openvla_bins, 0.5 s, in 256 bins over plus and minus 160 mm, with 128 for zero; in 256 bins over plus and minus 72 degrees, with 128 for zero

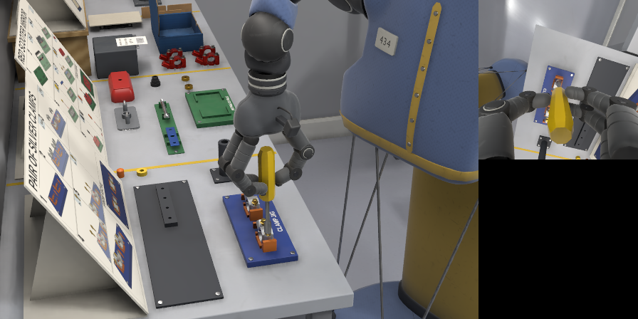R 48 44 1300, 2 87 49, -91 22 -36, 20, tips 0 -23 158, 15 20 160, -15 20 160. Base. Camera 813, -2 -87 -49

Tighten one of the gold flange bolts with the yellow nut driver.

128 129 127 130 207 172 6 128 129 127 128 127 128 128 127 128 128 128 128
